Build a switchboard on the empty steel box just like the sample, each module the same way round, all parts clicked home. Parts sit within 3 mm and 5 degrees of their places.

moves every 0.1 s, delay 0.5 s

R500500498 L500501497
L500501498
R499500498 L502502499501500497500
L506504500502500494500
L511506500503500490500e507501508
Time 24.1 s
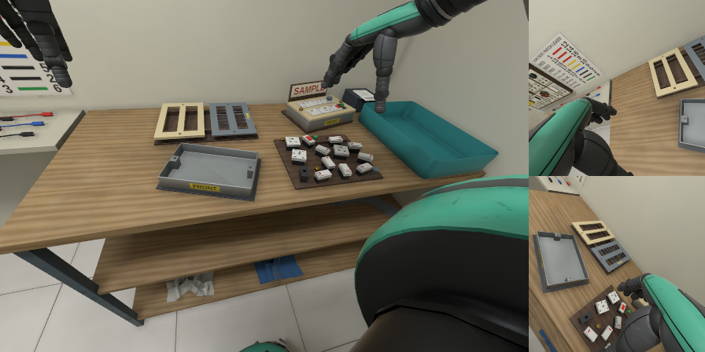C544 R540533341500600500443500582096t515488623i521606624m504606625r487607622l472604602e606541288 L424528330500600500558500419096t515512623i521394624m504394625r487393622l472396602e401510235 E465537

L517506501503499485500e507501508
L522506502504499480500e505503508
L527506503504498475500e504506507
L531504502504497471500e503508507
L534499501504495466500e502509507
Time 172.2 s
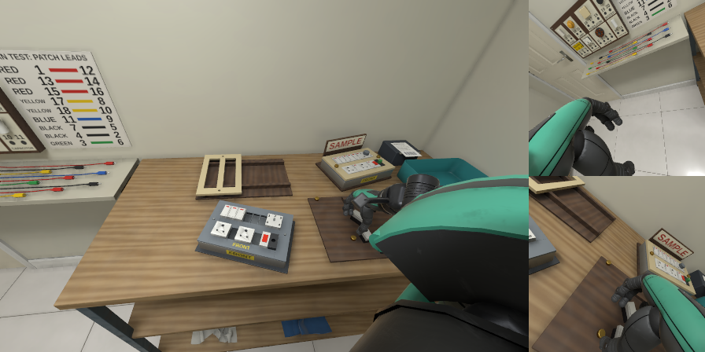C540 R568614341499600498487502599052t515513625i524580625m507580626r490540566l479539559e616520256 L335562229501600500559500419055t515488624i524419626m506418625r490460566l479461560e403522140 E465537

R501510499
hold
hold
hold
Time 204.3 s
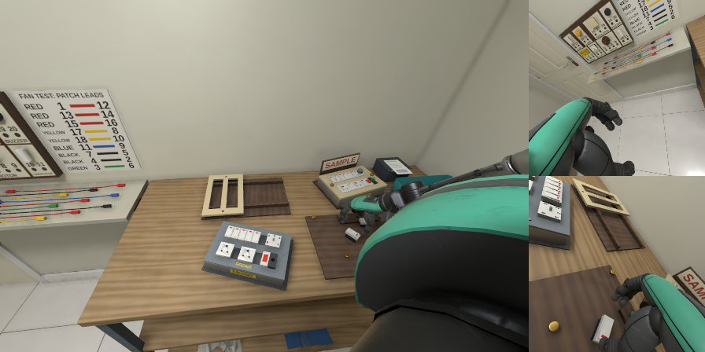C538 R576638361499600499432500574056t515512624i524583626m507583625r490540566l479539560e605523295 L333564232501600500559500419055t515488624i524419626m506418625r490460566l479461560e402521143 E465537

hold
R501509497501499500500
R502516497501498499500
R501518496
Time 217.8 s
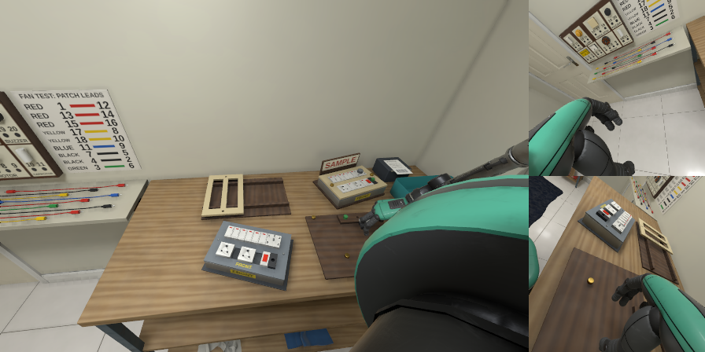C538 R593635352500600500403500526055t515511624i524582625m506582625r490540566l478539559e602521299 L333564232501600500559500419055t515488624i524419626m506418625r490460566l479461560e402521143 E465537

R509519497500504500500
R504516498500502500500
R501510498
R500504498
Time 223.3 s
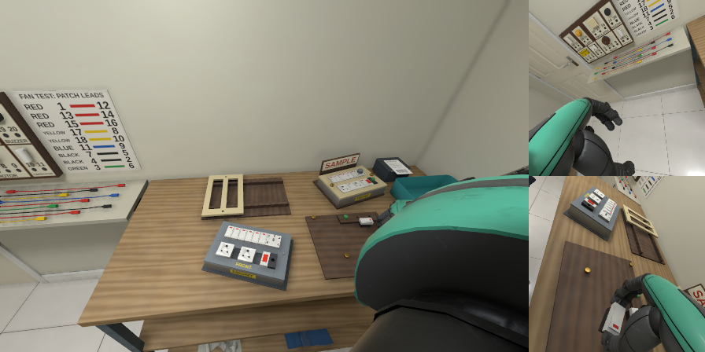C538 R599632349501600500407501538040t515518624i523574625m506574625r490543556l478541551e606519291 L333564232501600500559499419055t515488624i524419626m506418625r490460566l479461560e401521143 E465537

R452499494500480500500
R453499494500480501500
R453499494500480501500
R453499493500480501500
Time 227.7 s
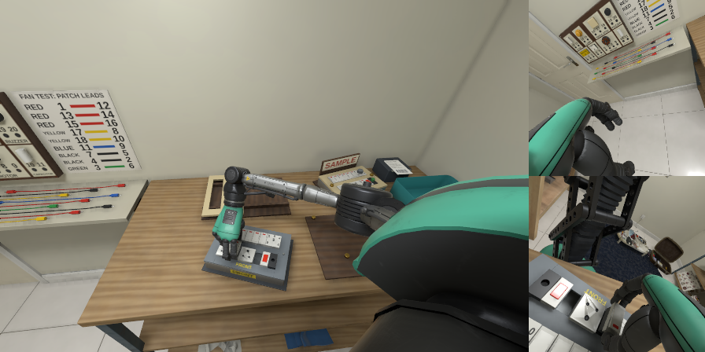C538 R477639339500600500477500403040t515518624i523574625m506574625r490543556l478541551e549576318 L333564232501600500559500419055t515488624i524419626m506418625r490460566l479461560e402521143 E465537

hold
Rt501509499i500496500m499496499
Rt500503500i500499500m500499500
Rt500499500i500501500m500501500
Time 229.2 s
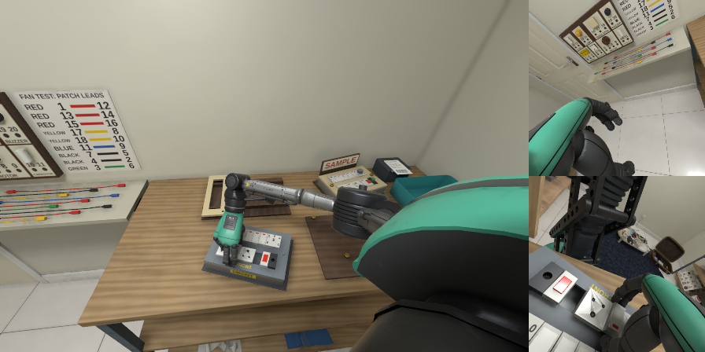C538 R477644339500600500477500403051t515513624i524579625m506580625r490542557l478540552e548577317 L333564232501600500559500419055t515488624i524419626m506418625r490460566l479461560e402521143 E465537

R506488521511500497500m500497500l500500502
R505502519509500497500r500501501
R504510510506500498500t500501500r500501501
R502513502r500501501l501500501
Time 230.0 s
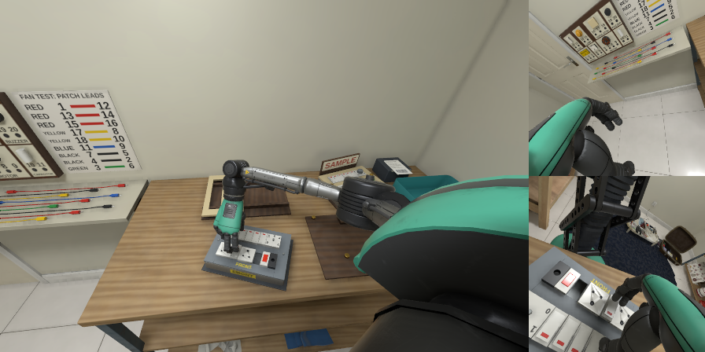C538 R479635346504599513477514404055t515512624i524582625m506582625r490539565l478539559e551572320 L333564232501600500559500419055t515488624i524419626m506418625r490460566l479461560e401521143 E465537

Rm500503501
Ri500502501
Ri500503501m500504501
Rm500505501
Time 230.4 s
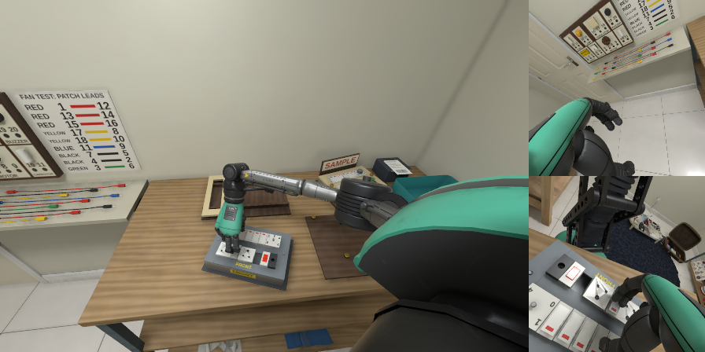C538 R479639347504599515478515404053t515512624i524580625m506580625r490540566l479539560e549574320 L333564232501600500559500419055t515488624i524419626m506418625r490460566l479461560e401521144 E465537

R502506500m500505502
R502501500i500503502
R502493499m499505502
R502486498i500502501
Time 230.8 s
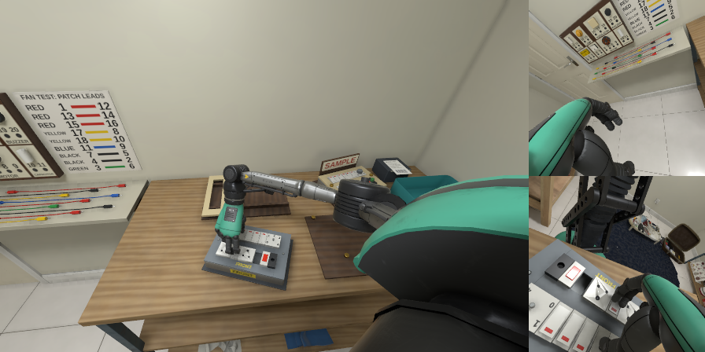C538 R479639347504599514478514404052t515512624i524580625m507579624r490540566l479539560e549574320 L333564232501600500559500419055t515488624i524419626m506418625r490460566l479461560e401521144 E465537

R501483498i500499499m500500499
R501487498m500497499
R501493498
Rm500498500
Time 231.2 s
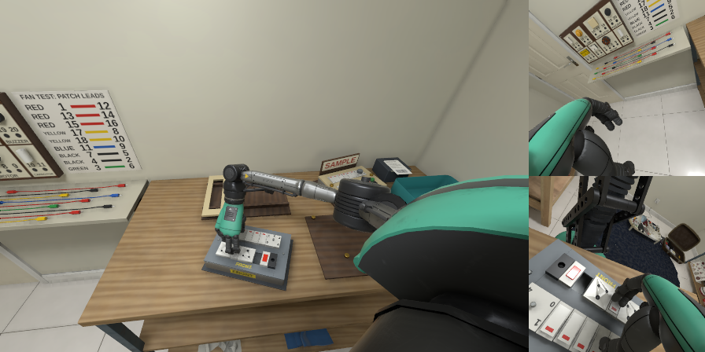C538 R479639348504599514478515404054t515512624i524581626m507581625r490540566l479539560e549573320 L333564232501600500559500419055t515488624i524419626m506418625r490460566l479461560e401521143 E465537

hold
hold
hold
R502500498 L502500497
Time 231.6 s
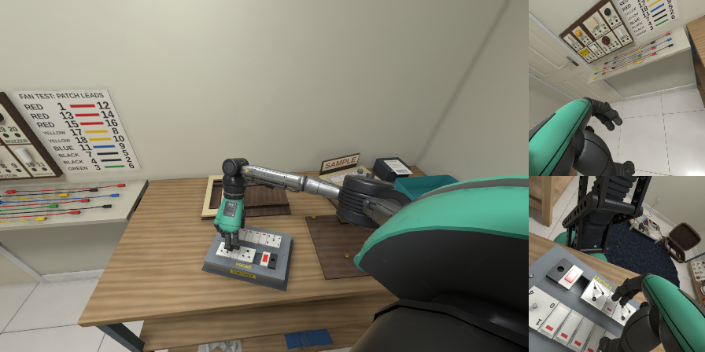C538 R479633347504599516478516404055t515512624i524582626m506583626r490540566l479539560e551571320 L333564232501600500559500419055t515488624i524419626m506418625r490460566l479461560e402521143 E465537

Re488506502 Le488517511
Re489509503 L502500498e487522512
Re489513504 Le486528513
R500498500e490513505 Le486529513
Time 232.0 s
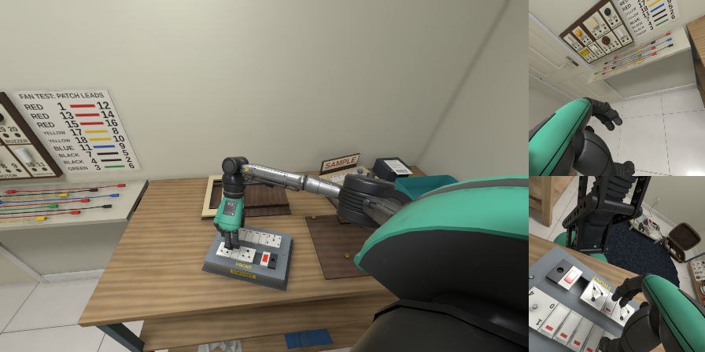C538 R479633347505599515478516404054t515512624i524582626m506581626r490540566l479539560e551571320 L333564232501600500559499419055t515488624i524419626m506418625r490460566l479461560e402521143 E465537

R501499499e490515506 Le485532514
Re490516506 L502500497e485534515
Re490516506 L502499497e484534515
Re490516506 L502500497e484534516
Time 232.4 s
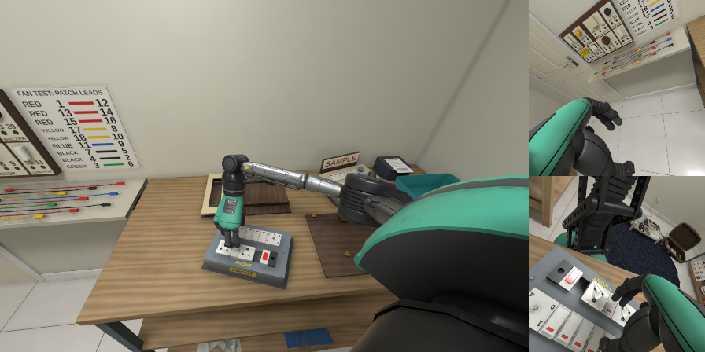C538 R479630347505599515478516404054t515512624i524582626m506581626r490540566l479539560e552570320 L334561231501600500559499419055t515488624i524419626m506418625r490460566l479461560e402520143 E465537

Re489515506 Le483533516
R501501499e489513506 L502502498e484530516
Re489510505 Le484526516
L503503497
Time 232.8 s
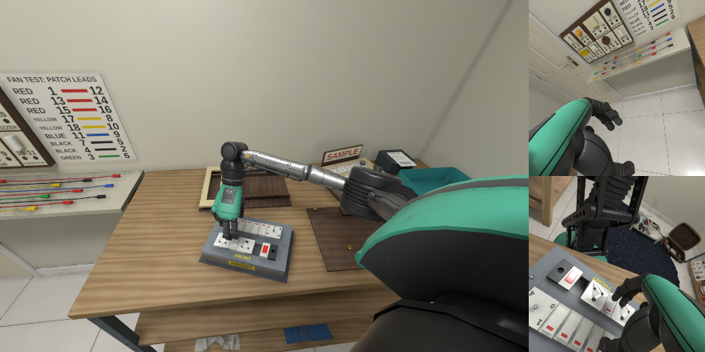C539 R480621346505599516478516404054t515512624i524582626m506581626r490540566l479539560e554567321 L334552230501600500559500419055t515488624i524419626m506418625r490460566l479461560e402520143 E465537

Re488504503 Le486517513
hold
hold
hold
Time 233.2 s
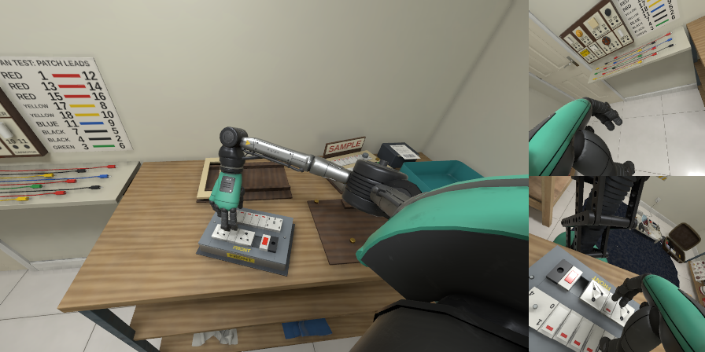C539 R481613344505599516478516404054t515512624i524582626m506581626r490540566l479539560e556565321 L335544229501600500559500419055t515488624i524419626m506418625r490460566l479461560e401520143 E465537

L502502498
Rt500499500m500501500
R506502499500502500500
R513502501500504500500
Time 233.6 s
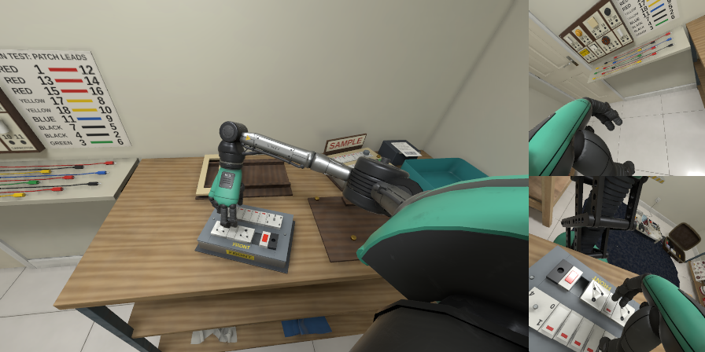C540 R481611344505599515478516404054t515512624i524582626m506581626r490540566l479539560e556565322 L336542228501600500559500419055t515488624i524419626m506418625r490460566l479461560e401522143 E465537

R524501504499507501500
R534501507499510501500
R544502509499514502500
R550503511499516502500
R554503512499517502500
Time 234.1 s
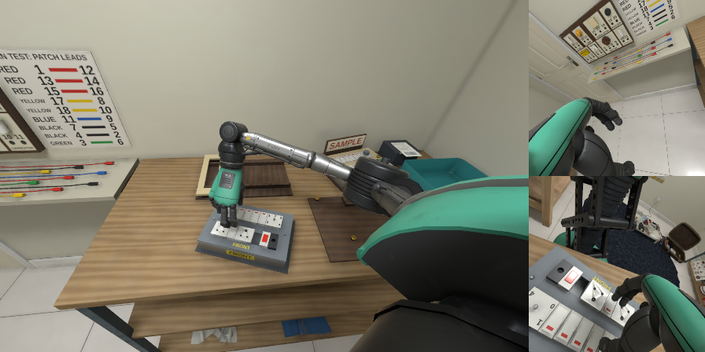C540 R482611344505599515476516404055t515511624i524582626m506582626r490540566l479539560e558565321 L336542229501600500559500419055t515488624i524419626m506418625r490460566l479461560e401522143 E465537

R555502512498517501500
R555502511498517501500
R554503511498517502500
R554503511499517502500
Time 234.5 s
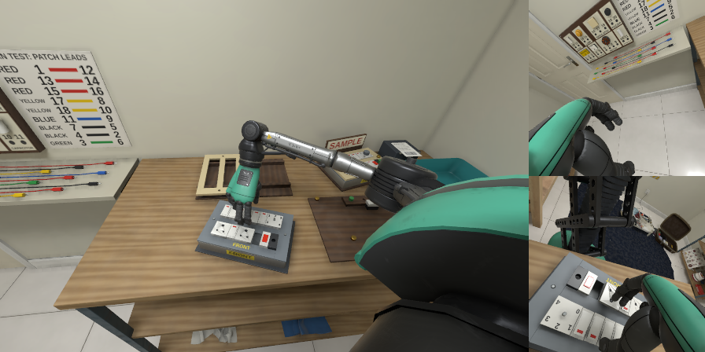C540 R497611348505599513461514409055t515511624i524582626m506582626r490540566l479539560e574561317 L336542229501600500559499419055t515488624i524419626m506418625r490460566l479461560e401522143 E465537

R555502511499517502500
R555502511499517502500
R555503511498517502500
R555503511498517502500
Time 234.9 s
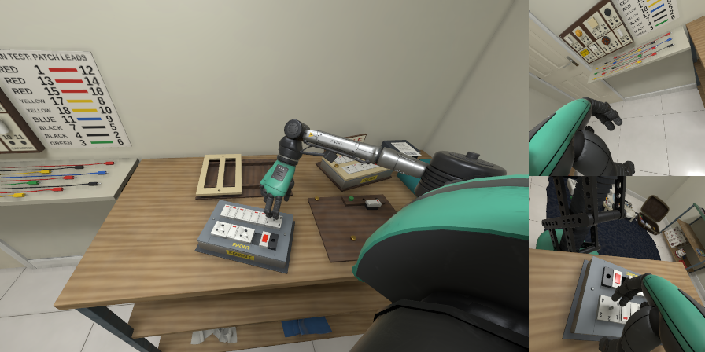C540 R516612352506599510442512419055t515511624i524582626m506582626r490540566l479539560e587554312 L336542229501600500559500419055t515488624i524419626m506418625r490460566l479461560e401522143 E465537

R554503510499517501500
R554503510499516501500
R554502510499516502500
R554502510498516502500
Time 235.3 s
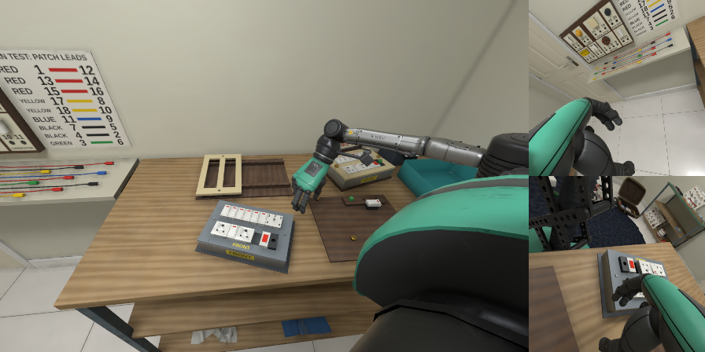C540 R540613358505600507422508438055t515511624i524582626m506582626r490540566l479539560e600537303 L336542229501600500559500419055t515488624i524419626m506418625r490460566l479461560e401522143 E465537

R554503509498517501500
R550503508499516501500
R546502508499514501500
R538503505499512501500
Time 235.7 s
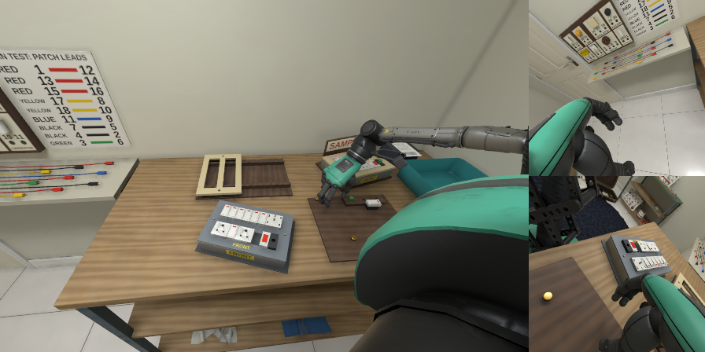C540 R560613363505600504411506456055t515511624i524582626m506582626r490540566l479539560e602530300 L336542229501600500559500419055t515488624i524419626m506418625r490460566l479461560e401522143 E465537

R531505503499510501500
R523509501500507500500
R516515500500505500500
R509518498
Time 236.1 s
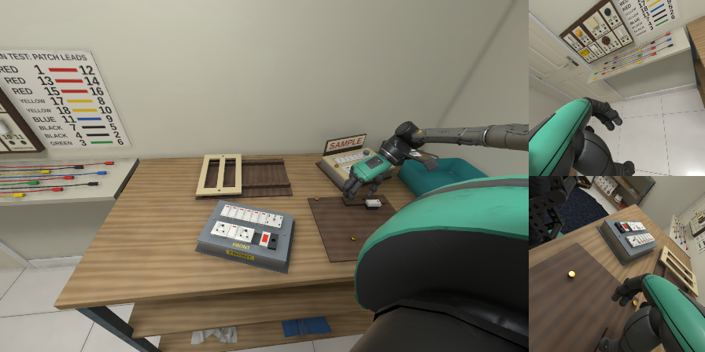C540 R581614368502600501402502478055t515511624i524582626m506582626r490540566l479539560e603529300 L336542229501600500559500419055t515488624i524419626m506418625r490460566l479461560e401522143 E465537

R504517497
R501511497
R500505496
R500501496500500500500
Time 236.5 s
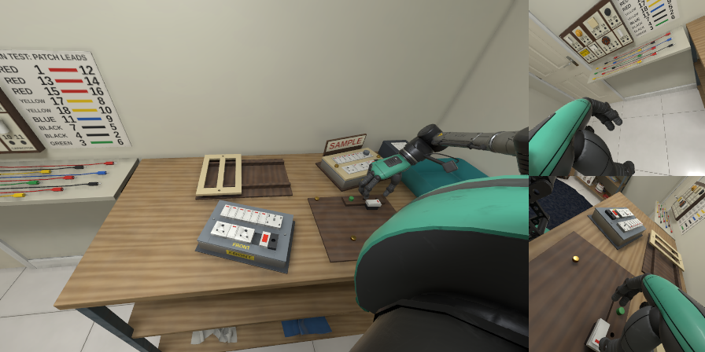C540 R596616371500600499400500493055t515511624i524582626m506582626r490540566l479539560e602536302 L336542229501600500559500419055t515488624i524419626m506418625r490460566l479461560e401522143 E465537

hold
hold
R500502496
R500507497501501500500
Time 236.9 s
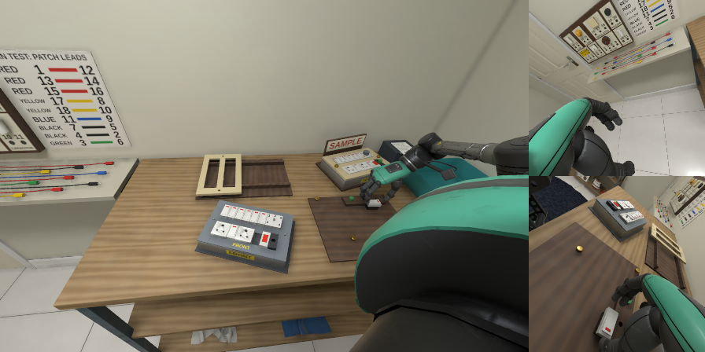C540 R597621372500600499400500495055t515511624i524582626m506582626r490540566l479539560e601541302 L336542229501600500559500419055t515488624i524419626m506418625r490460566l479461560e401522143 E465537

R499513498
R499514497501501500500
R499511496
R500507496
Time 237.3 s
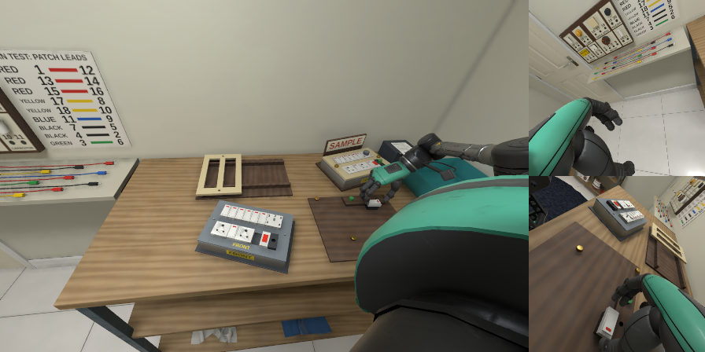C540 R597622372500600499400500495055t515511624i524582626m506582626r490540566l479539560e600541303 L336542229501600500559500419055t515488624i524419626m506418625r490460566l479461560e401522143 E465537

R500504496
hold
hold
hold
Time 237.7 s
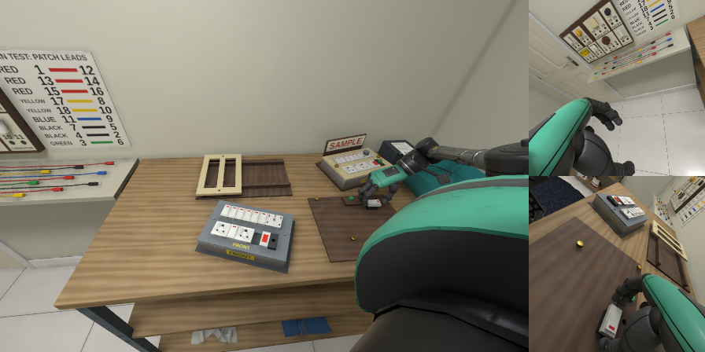C540 R597626372500600500400500496055t515511624i524582626m506582626r490540566l479539560e599544303 L336542229501600500559499419055t515488624i524419626m506418625r490460566l479461560e401522143 E465537

Rt500506500i500494500m500494500
Rt500511500i500490500m500489500
Rt500505500i500498500m500498499r500500499l500500499
Rt499500500i500499500m500499500r499500500l499500500
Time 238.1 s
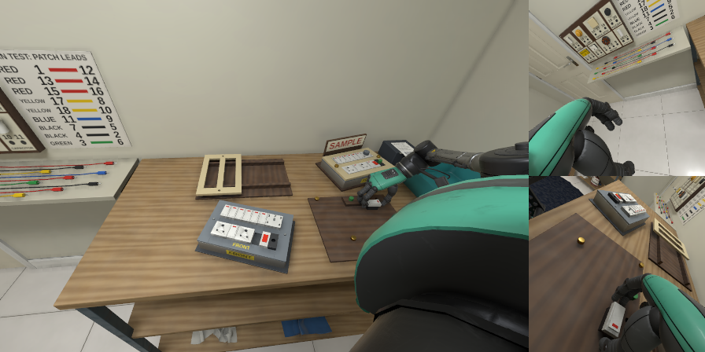C540 R597627372500600500400500496055t515511624i524582626m506582626r490540566l479539560e599546304 L336542229501600500559500419055t515488624i524419626m506418625r490460566l479461560e401522143 E465537

Rt500502499i500498499m500498499
Rt500506499i499494499m500494499r500500499l500500499
Rt501511498i499493499m500493498r501500497l501501497
Rt501511499m500494499
R500496496r500500497l501501497
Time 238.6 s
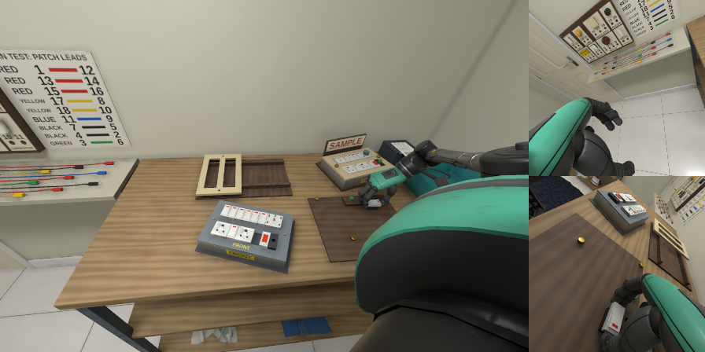C540 R597627372500600500400500496045t515517624i524577626m506577625r490540566l479539559e599545304 L336542229501600500559500419055t515488624i524419626m506418625r490460566l479461560e401522143 E465537

R500488495r500500497
R500479495l500500498
R499472495t500511498i500494499r500500497l500500498
R498470495500499500500
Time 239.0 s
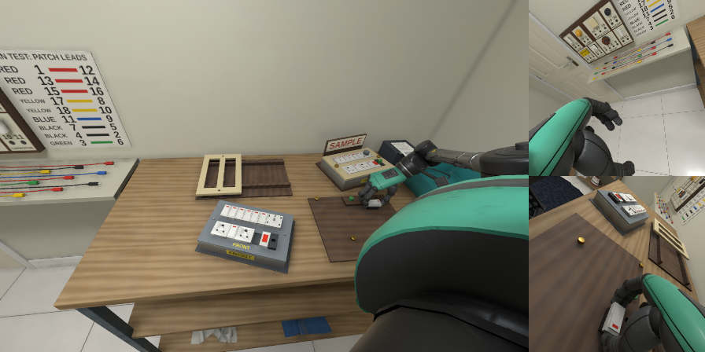C540 R597627372500600500400500496041t515518624i523574625m506574625r490540563l479540557e599545304 L336542229501600500559499419055t515488624i524419626m506418625r490460566l479461560e401522143 E465537

R495473494500498500500r500501497l500501498
R489480492500496501500
R482488490500494501500
R475494487500491500500r499501499l500501498
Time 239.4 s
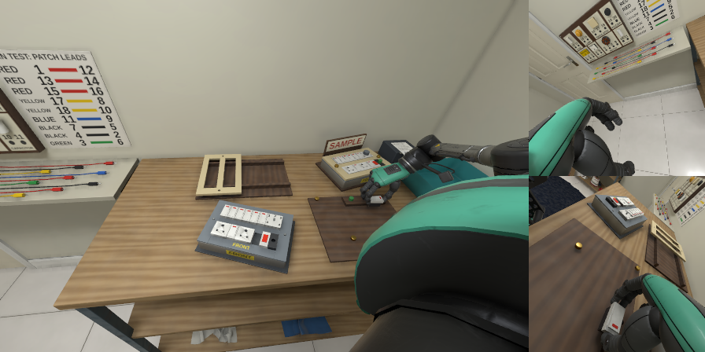C540 R597622372501600500400501496041t515518624i523574625m506574625r490540561l479540555e600541303 L336542229501600500559499419055t515488624i524419626m506418625r490460566l479461560e401522143 E465537

R468497484500487500500
R460499481500484500500
R452499478500482500500r500501499
R448499476500481501500
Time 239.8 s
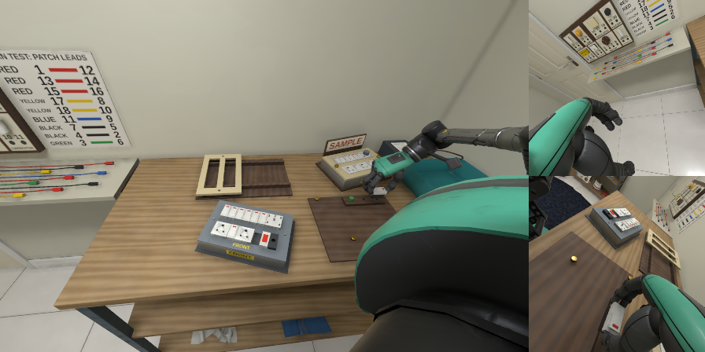C540 R594611371500600500400500493040t515518624i524574625m506574625r491541558l478541553e602532300 L336542229501600500559499419055t515488624i524419626m506418625r490460566l479461560e401522143 E465537

R447498476500480501500
R447499476500480501500
R448499476500480500500
R449499476500480500500
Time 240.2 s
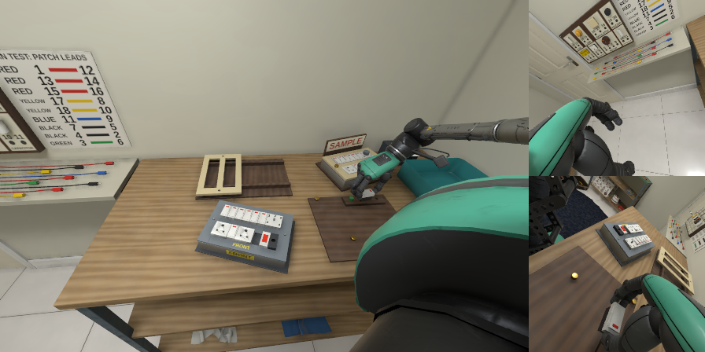C540 R577610364502600500404502471040t515518624i524574625m506574625r490542557l478542551e603525298 L336542229501600500559499419055t515488624i524419626m506418625r490460566l479461560e401522143 E465537

R449499476500480500500
R448499477500480501500
R448499477500480501500e480555520
R448499477500481501500e473557521
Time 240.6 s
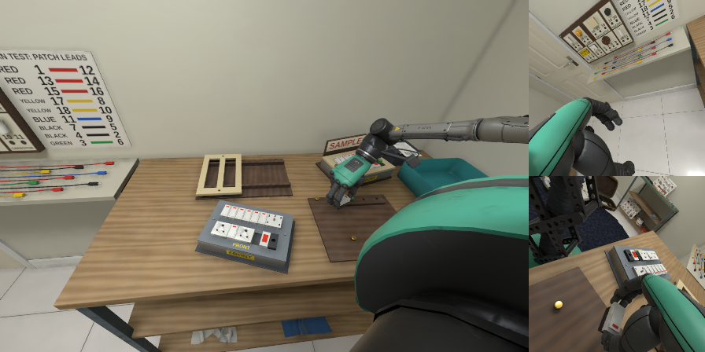C540 R555610356502600501416502445040t515518624i524574625m506574625r490542556l478542551e603526299 L336542229501600500559499419055t515488624i524419626m506418625r490460566l479461560e401522143 E465537

R447498477500480500500e464556523
R449499477500481500500
R450499478500481500500
R456500480500483500500
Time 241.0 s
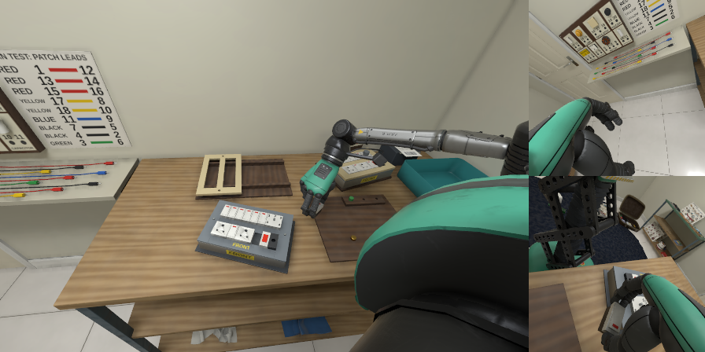C540 R536609348501600501433501426040t515518624i524574625m506574625r490542556l478542551e601535303 L336542229501600500559499419055t515488624i524419626m506418625r490460566l479461560e401522143 E465537

R464500484500486500500
R474504487500490501500
R480509490500493501500
R487513492500495500500
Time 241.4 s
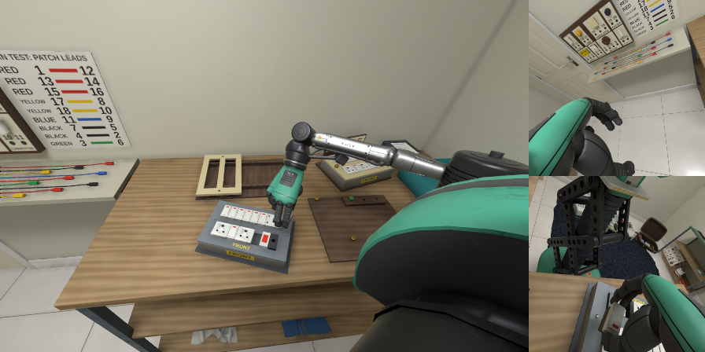C540 R514609339501600501455502411040t515518624i524574625m506574625r490542556l478542551e591553310 L336543229501600500559500419055t515488624i524419626m506418625r490460566l479461560e401522143 E465537

R493515495500497500500
R498513497
hold
hold
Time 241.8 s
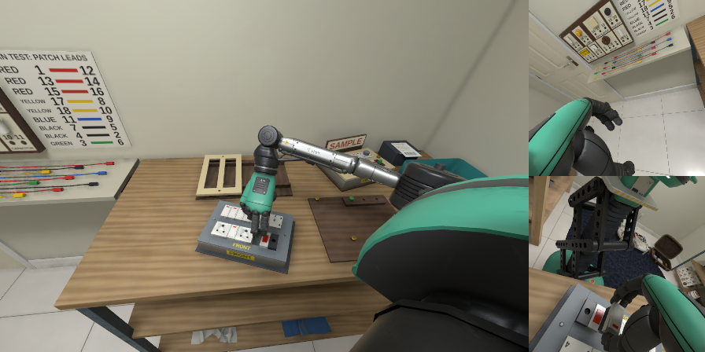C540 R500610333501600501473501404040t515518624i524574625m506574625r490542556l478542551e577563315 L336543229501600500559499419055t515488624i524419626m506418625r490460566l479461560e401522143 E465537

hold
R502501500501500502500
R502502500501500503500
R502506500
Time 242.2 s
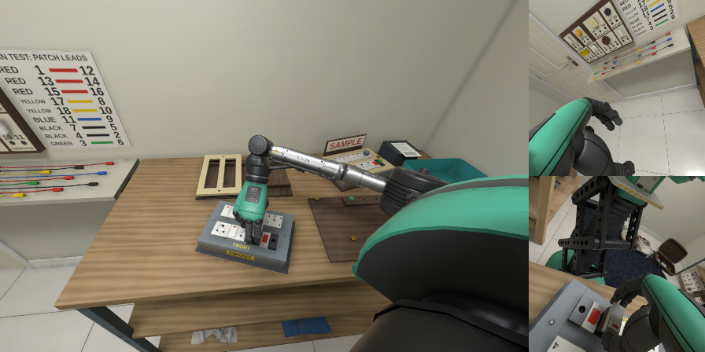C540 R497615332502600501477501403040t515518624i524574625m506574625r490542556l478542551e573567316 L336543229501600500559499419055t515488624i524419626m506418625r490460566l479461560e401522143 E465537

R502510499
R501513498
R501512499
R501512499
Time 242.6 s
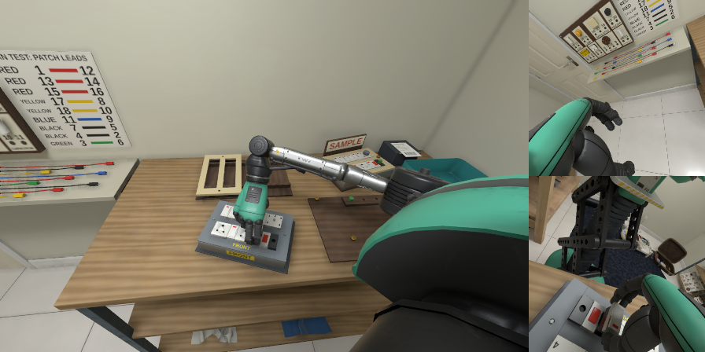C540 R497615332500600502477502403040t515518624i524574625m506574625r490542556l478542551e574566315 L336543229501600500559500419055t515488624i524419626m506418625r490460566l479461560e401522143 E465537

R501511499
R502508499
R502506499
hold
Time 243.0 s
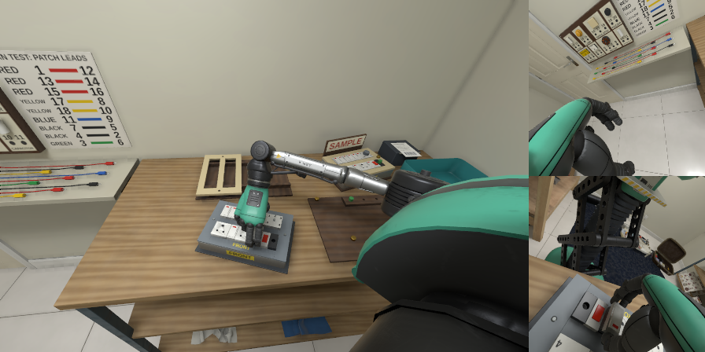C540 R497619332499600501477501403040t515518624i524574625m506574625r490542556l478542551e574567315 L336543229501600500559500419055t515488624i524419626m506418625r490460566l479461560e401522143 E465537

Rt502511499r500501499
Rt501508499i500496500m500496499r500501500
Rt500503500i500499500m500498500
Rt500499500i500501500m500501500r500499500
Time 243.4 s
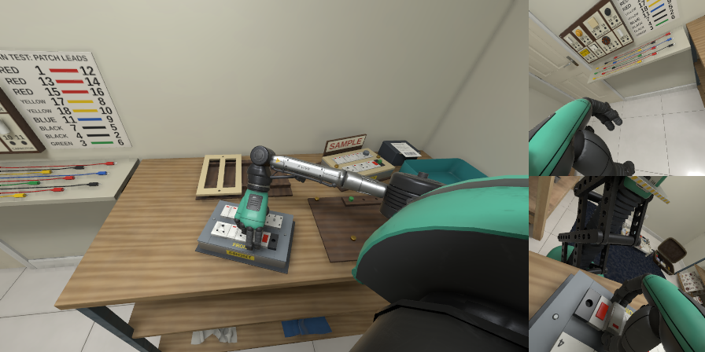C540 R497622332499600502477501403040t515518624i524574625m506574625r490542556l478542551e573568315 L336543229501600500559500419055t515488624i524419626m506418625r490460566l479461560e401522144 E465537

Rt500499500i500501500m500501500
Rt500498500i500502500m500502500
Rt500498500i500503500m500503500
Rt500495500i500506500m500506500r500500502l500499501
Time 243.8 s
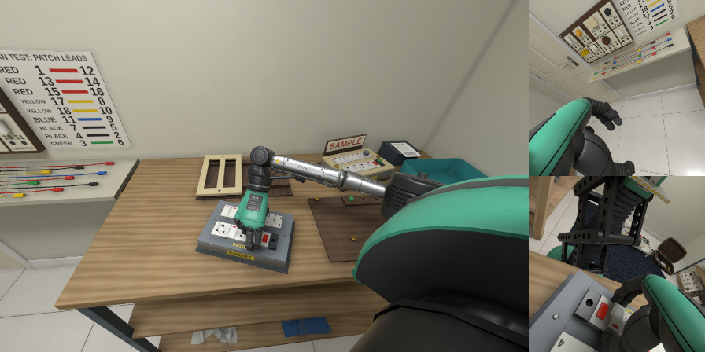C540 R497622332499600502477501403041t515518624i524574625m506574625r490543556l478542551e573568314 L336543229501600500559500419055t515488624i524419626m506418625r490460566l479461560e401522143 E465537

Rt500496500i500507500m500507500r500500504
Ri500508500m500507500r500499507l501498505
Rl500499503
R501499498i500505501r500500504l501499506
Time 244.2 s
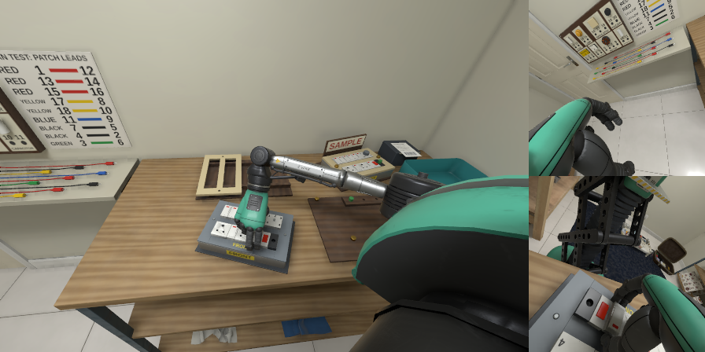C540 R497622332499600502477501403045t515516624i524575625m506576625r490542556l478542551e573568314 L336543229501600500559500419055t515488624i524419626m506418625r490460566l479461560e401522143 E465537

R501484498502501500500m500502501r500500502
R501470500504500499500i500501500m500500501r500500502l501499504
R504473511508500497500i500497500m500498500
R506488521510499496500m500497500r500499501
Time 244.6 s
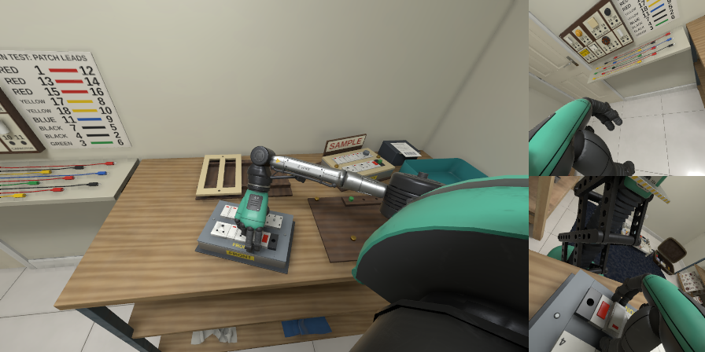C540 R497622333499600502477501403055t515512624i524582625m506582625r490541562l478540555e573568314 L336543229501600500559500419055t515488624i524419626m506418625r490460566l479461560e401522143 E465537

R505503519508500497500r500499501
R503511510505500498500i500499500
R502514503
R502513500
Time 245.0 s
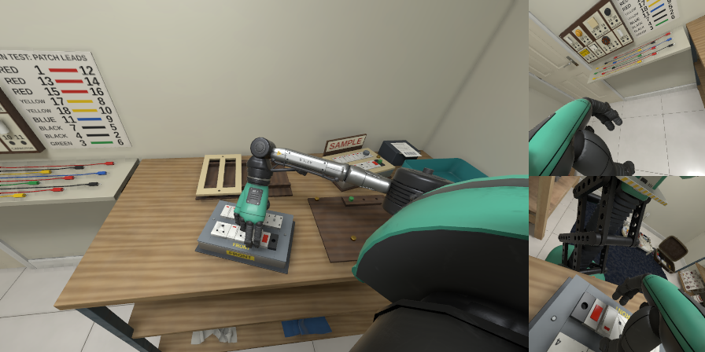C540 R497614333500600505477505403057t515512624i524584625m506584626r490541565l479539559e574566315 L336543229501600500559499419055t515488624i524419626m506418625r490460566l479461560e401522143 E465537

R502514498
R502517499
hold
R502512501
